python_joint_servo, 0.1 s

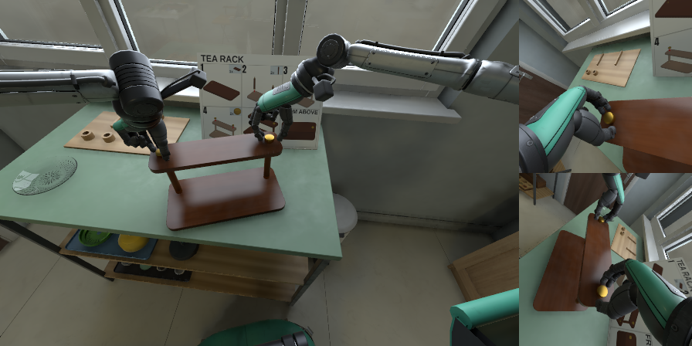R joints 105 52 -99 94 115 -54 -35, 536 -134 174, 0 1 -100, 36 93 1, 32, tips 15 23 124, 24 71 125, 7 70 125, -10 41 66, -21 39 60. L joints 114 38 -107 110 64 -89 107, 525 132 173, 1 0 -100, -83 -56 0, 32, tips 15 -23 124, 23 -71 126, 7 -70 125, -10 -40 66, -22 -39 59. Torso joints 245. Base. Head -11 41. Camera 135 -17 495, 65 -15 -75, -20 -98 2
right.servo_j([1.832, 0.908, -1.736, 1.643, 2.004, -0.941, -0.605])
right.gripper.move(0.032)
right.move_thumb(0.015, 0.023, 0.124)
right.move_index(0.024, 0.071, 0.125)
right.move_middle(0.007, 0.070, 0.125)
right.move_ring(-0.010, 0.041, 0.066)
right.move_little(-0.021, 0.039, 0.060)
left.servo_j([1.981, 0.661, -1.874, 1.918, 1.111, -1.550, 1.871])
left.gripper.move(0.032)
left.move_thumb(0.015, -0.023, 0.124)
left.move_index(0.023, -0.071, 0.126)
left.move_middle(0.007, -0.070, 0.125)
left.move_ring(-0.010, -0.040, 0.066)
left.move_little(-0.022, -0.039, 0.059)
torso.move(0.245)
base.move(0.000, 0.000, 0.000)
head.move(-0.200, 0.720)

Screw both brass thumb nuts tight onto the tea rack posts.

right.servo_j([1.826, 0.907, -1.737, 1.642, 2.001, -0.936, -0.607])
right.gripper.move(0.036)
right.move_thumb(0.015, 0.021, 0.124)
right.move_index(0.023, 0.072, 0.125)
right.move_middle(0.007, 0.072, 0.125)
left.servo_j([1.975, 0.660, -1.877, 1.916, 1.105, -1.546, 1.873])
left.gripper.move(0.035)
left.move_thumb(0.015, -0.022, 0.124)
left.move_index(0.023, -0.072, 0.125)
left.move_middle(0.007, -0.072, 0.125)
left.move_ring(-0.010, -0.041, 0.066)
left.move_little(-0.021, -0.039, 0.060)
